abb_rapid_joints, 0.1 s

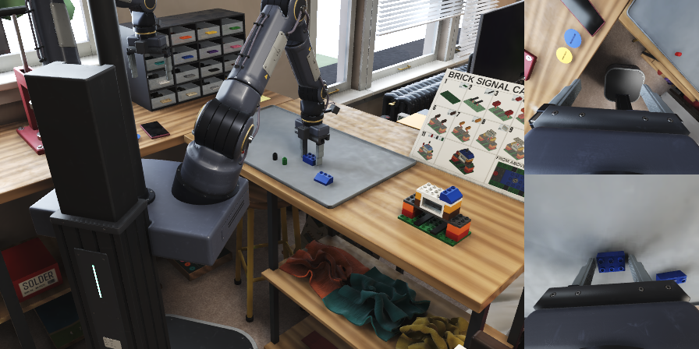R joints -1 44 -25 99 -3 33 22, 467 -325 22, 0 -1 -100, -60 -80 0, 60. L joints -20 17 -9 98 -18 71 19, 433 186 269, 0 0 -100, 0 -100 0, 110. Torso joints 528. Base. Camera -863 -586 700, 84 27 -48, 29 -96 -3
T_ROB_R: MoveAbsJ [-0.8,44.5,-25.4,98.9,-3.5,33.2,22.5], vmax, fine, tool0;
T_ROB_R: g_MoveTo 60.3;
T_ROB_L: MoveAbsJ [-20.2,16.8,-8.6,97.6,-18.2,71.0,18.6], vmax, fine, tool0;
T_ROB_L: g_MoveTo 110.0;
Set_torso [527.9];
Set_base [0.0,0.0,0.0];

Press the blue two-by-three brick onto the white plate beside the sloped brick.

T_ROB_R: MoveAbsJ [-0.8,44.6,-25.3,98.6,-3.4,33.4,22.5], vmax, fine, tool0;
T_ROB_R: g_MoveTo 20.3;
